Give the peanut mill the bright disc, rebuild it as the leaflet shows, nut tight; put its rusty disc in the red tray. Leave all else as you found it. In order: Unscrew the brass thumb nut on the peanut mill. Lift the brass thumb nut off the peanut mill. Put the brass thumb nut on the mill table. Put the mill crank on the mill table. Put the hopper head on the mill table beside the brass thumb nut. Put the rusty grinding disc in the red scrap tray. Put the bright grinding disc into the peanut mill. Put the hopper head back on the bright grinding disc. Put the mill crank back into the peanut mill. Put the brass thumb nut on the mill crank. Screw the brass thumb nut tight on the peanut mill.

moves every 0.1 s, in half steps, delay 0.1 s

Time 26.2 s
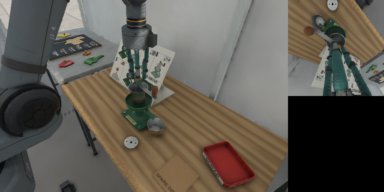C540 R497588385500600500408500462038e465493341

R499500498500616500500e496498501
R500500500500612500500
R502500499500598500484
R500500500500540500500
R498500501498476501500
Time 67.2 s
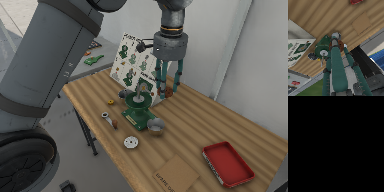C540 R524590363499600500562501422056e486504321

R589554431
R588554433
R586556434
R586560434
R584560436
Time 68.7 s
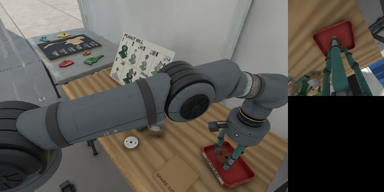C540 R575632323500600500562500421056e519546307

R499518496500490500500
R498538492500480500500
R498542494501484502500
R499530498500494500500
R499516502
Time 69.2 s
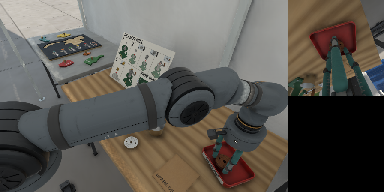C540 R575639322500600500569500428056e520550306

R500504500
R500502500
hold
hold
R500502500500500500511
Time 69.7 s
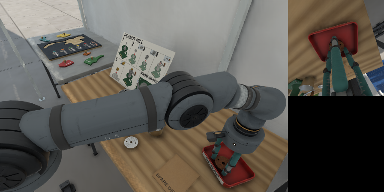C540 R574641322500600500569500428056e520551306

R500500500
hold
R500494500
R500480500
R498464501
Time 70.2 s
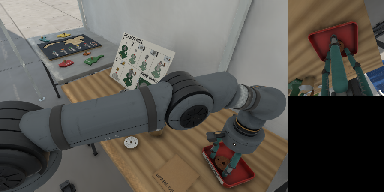C540 R574640322500600500569500428067e520550306

R490460503
R481466505
R454480512
R425490520498500501507e459430492
R399494527
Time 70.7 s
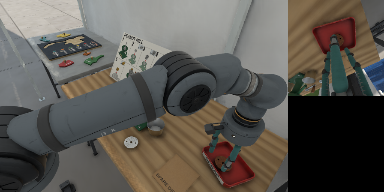C540 R570632324500600500569500428067e517538305

R387494528501500502500
R382498531
R382500531
R382500531
R382498531
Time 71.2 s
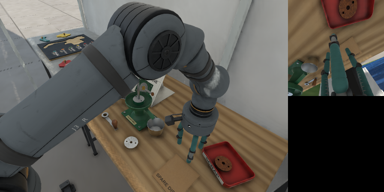C540 R541631332501600500569499428074e501521306

R382500531
R382502531
R382502531e437480521
R384500531e438482523
R394500528e441484520
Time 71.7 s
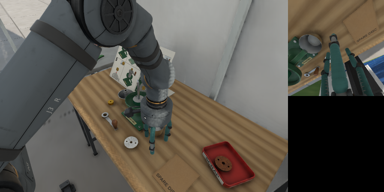C540 R512631339501600500569499428074e484512312

R408502527
R436508517
R465510509
R486508502
hold
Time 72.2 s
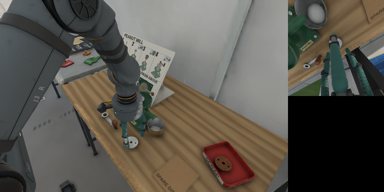C540 R489632346501600500569499428074e473510317

hold
R502522501
R503544503
R503546503
R501532502
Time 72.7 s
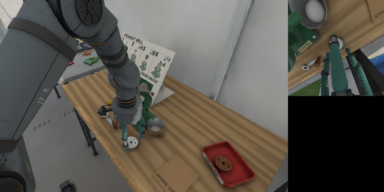C540 R488637346500600500569500428074e474513319

R499516498
hold
hold
R500500500500500500474
hold
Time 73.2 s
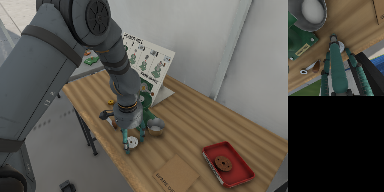C540 R488642346500600500569500428074e475517321

hold
hold
hold
hold
hold
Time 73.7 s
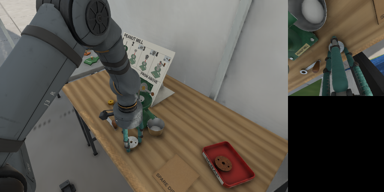C540 R488642346500600500569500428057e475517321

hold
hold
hold
R501480502500502500500
R501456502500506500500
R500426508500510500500
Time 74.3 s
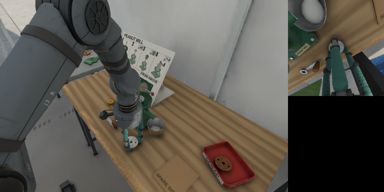C540 R488640347500600500569500428056e475515321

R502402516500516500500
R506390530500520500500
R506390538498522501500
R508392547498526501500
R510394555500528500500
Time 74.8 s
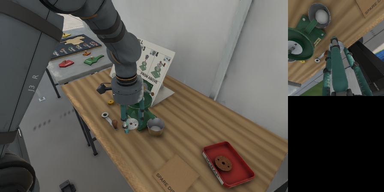C540 R490615352500600500557500418056e470501314

R510396561500528500500
R512400567500528500500
R514406575500528500500
R515416579500528500500
R512436577499526498500
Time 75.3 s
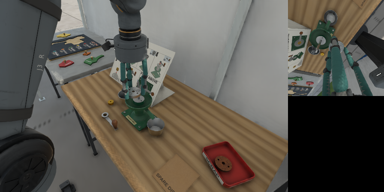C540 R493588368499600500534500406056e469496318

R511462574499524498500
R509500558501522498500
R508528537502520499500e512528530
R505538517502514499500
R503536505
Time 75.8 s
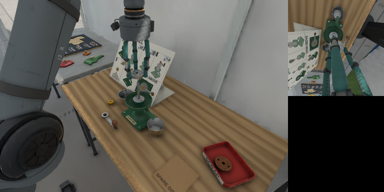C540 R496582385500600499513499401056e471501332

R501528502502502499500
R498520501
hold
hold
R500498500
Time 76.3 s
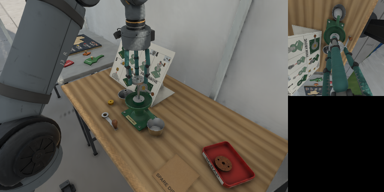C540 R496589385500600500509500400056e472503333

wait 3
R500500500
R500506500
R500514500
R500522500
R500528500
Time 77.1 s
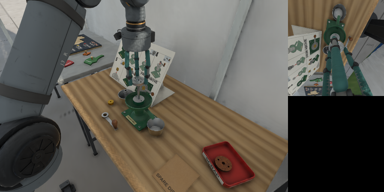C540 R496591385500600500509500400056e472504333

R500542500
R500554500
R500560500
R500560500
R500548500
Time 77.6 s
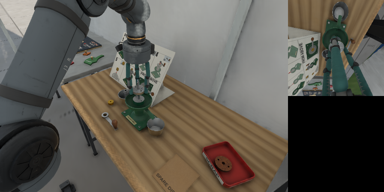C540 R496602385500600500510500400056e474509335

R498534501
R500522500
R500516500
R500510500
R500504500
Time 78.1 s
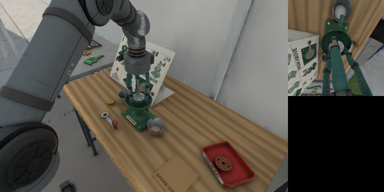C540 R496613385500600500510500400056e475513337

hold
hold
R500502500500500500511
R500500500
hold
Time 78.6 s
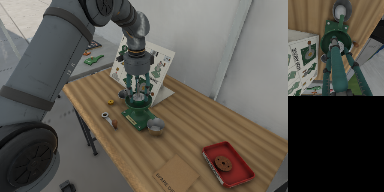C540 R496613385500600500510500400060e475513338

R499494498
R499474498500496500500
R500448500500490500500
R499416504500476500500
R494394508500462500471
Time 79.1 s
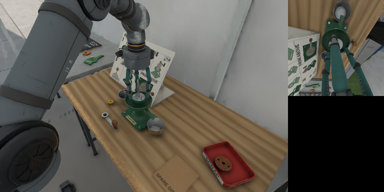C540 R496605385500600500515500401067e474510336

R488388518498452501500
R482396527498444501500
R474434542498438501500
R466482552498436499500
R459534563498434499500e484534556
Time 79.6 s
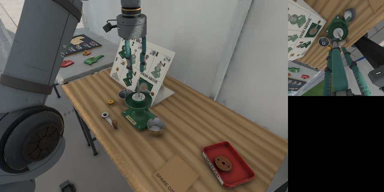C540 R492581393500600501560501420041e470501337

R456572568500434500500
R457598565500436500500
R463610562500440500500
R467612554502446499500
R474606542502452499500
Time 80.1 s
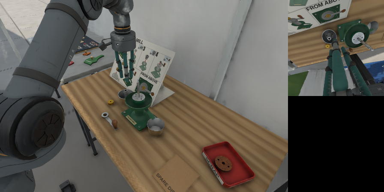C540 R482603409500600499594500467038e466514354

R482582525504464499500
R491556515504476501500
R497528505
hold
R500500500500500500500
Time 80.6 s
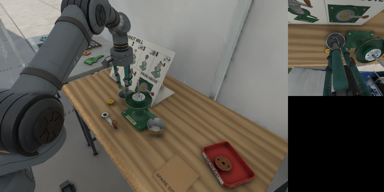C540 R478619415500600500599500490038e465525361

hold
hold
R500516500
R500530500
R500538500
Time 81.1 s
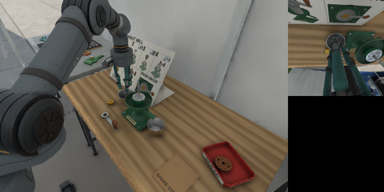C540 R478620415500600500599500490038e465525362

R500538500
R500532500e502524499
R500520500
R500510500
hold
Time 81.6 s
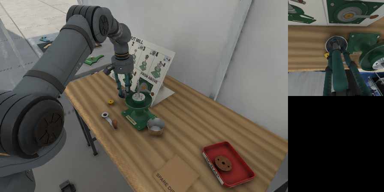C540 R478629414500600499599500490038e465531363

hold
R500498500502500499478
hold
R500500500500500500500
hold
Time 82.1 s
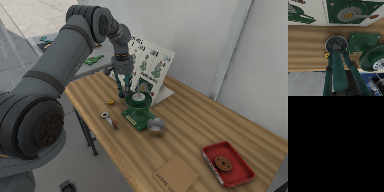C540 R478629414500600500599500490032e465531362

hold
hold
hold
hold
hold
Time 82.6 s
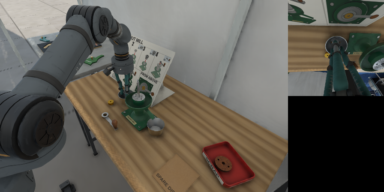C540 R478629414500600500599500490025e465531363

hold
R500480500
R500454500
R502420499
R501396498
R503382497
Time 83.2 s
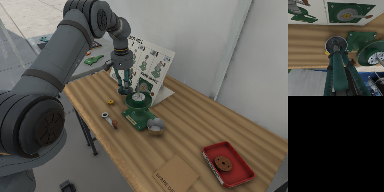C540 R478621414500600500599500490025e465526361

R504380493
R510378483
R517382471
R529390455
R538400442
